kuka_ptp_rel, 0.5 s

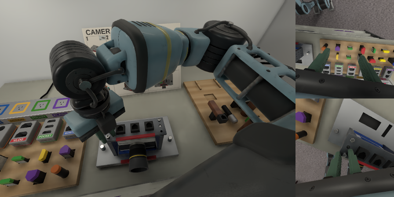R joints 126 17 -85 112 -82 93 76, 396 -10 146, -1 2 -100, 34 -94 -2, 18. L joints 155 62 -93 125 -61 103 -139, 367 272 270, 0 0 -100, 42 91 0, 70. Torso joints 364. Base. Head -27 47. Camera 201 -36 465, 61 -31 -73, -45 -89 0

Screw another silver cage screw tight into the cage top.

R: PTP_REL {A1 -2.46, A2 -0.50, A3 1.99, A4 -0.50, A5 -1.20, A6 2.72, A7 -63.85}
L: PTP_REL {A1 -0.28, A2 0.11, A3 -0.17, A4 0.17, A5 -0.24, A6 -0.22, A7 -0.05}
SET_torso({t1 1.9})
